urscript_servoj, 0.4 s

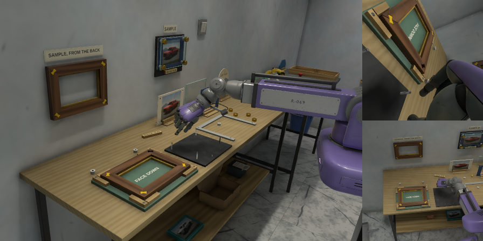R joints 3 88 22 34 -55 -89, 667 46 84, 41 -16 -90, 42 91 3, 16, tips 15 23 122, 15 72 123, 7 36 87, -9 31 78, -18 32 70. Torso joints 587. Base. Camera 309 1113 578, 30 -88 -37, -94 -35 6
servoj([0.0602, 1.5339, 0.022, 0.5893, -0.9593, -1.5497])
rq_move(210)
set_thumb([0.015, 0.023, 0.122])
set_index([0.015, 0.072, 0.123])
set_middle([0.007, 0.036, 0.087])
set_ring([-0.009, 0.031, 0.078])
set_little([-0.018, 0.032, 0.070])
set_torso([0.587])
set_base([0.000, 0.000, 0.0000])

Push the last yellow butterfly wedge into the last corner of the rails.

servoj([0.0940, 1.5374, 0.027, 0.3681, -0.8265, -1.2164])
set_thumb([0.015, 0.022, 0.121])
set_index([0.015, 0.073, 0.123])
set_ring([-0.009, 0.031, 0.077])
set_little([-0.017, 0.032, 0.070])
